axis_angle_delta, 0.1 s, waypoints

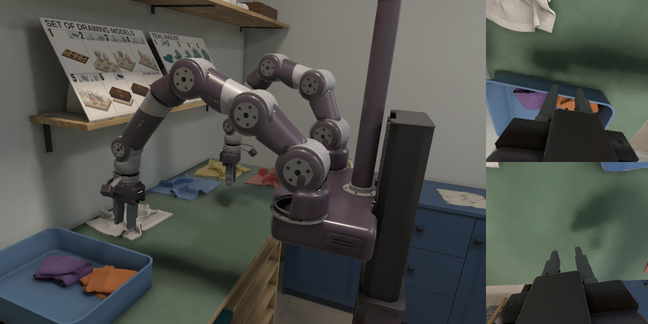R 435 -280 987, 1 -1 -100, 15 -99 2, 32. L 550 199 997, 10 0 -100, -99 4 -10, 35. Base. Camera -77 902 1463, 35 -89 -29, -92 -38 5

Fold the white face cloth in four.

right position: 1.1 1.1 -0.2; rotation: -0.08 -0.08 0.99 5.1
left position: 0.2 -0.7 -0.2; rotation: -0.70 -0.29 -0.66 0.1
base: 0.0 0.1 0.0
